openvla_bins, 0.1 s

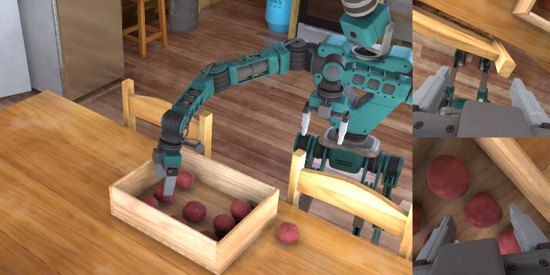R -126 135 1650, -17 86 48, -31 -51 80, 84. L 332 -9 1562, -3 84 54, -91 -24 33, 94. Camera 1860, 3 -84 -54

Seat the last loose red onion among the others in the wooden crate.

142 122 118 128 128 128 227 138 131 124 128 128 128 255
